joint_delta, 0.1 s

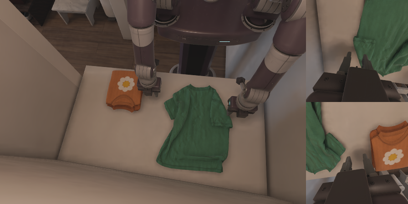R joints 6 13 49 102 0 15 -5, 357 -218 114, 0 0 -100, 0 -100 0, 36. L joints -6 39 12 114 0 14 7, 408 150 111, 1 0 -100, 0 -100 0, 36. Torso joints 767. Base. Camera 677 -88 916, -32 -14 -94, -15 98 -9

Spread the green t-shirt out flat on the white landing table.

R501495504508498495500500 L500496503507501495500500 B500500500
